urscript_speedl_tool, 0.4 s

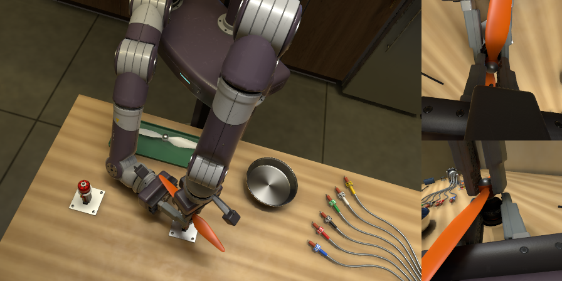R 104 859 313, 79 -12 -61, -61 0 -79, 28. L 105 825 312, 0 100 0, 79 0 61, 19. Base. Camera 1795, 15 84 52, 98 -18 0

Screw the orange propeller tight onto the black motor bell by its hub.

speedl(in_tool([0.000, 0.000, 0.000, 0.00, 0.00, 0.00]), a=5) # right
rq_move(207) # right
speedl(in_tool([-0.002, 0.000, 0.001, 0.00, 0.00, 0.57]), a=5) # left
rq_move(168) # left
set_base([0.000, 0.000, 0.000])
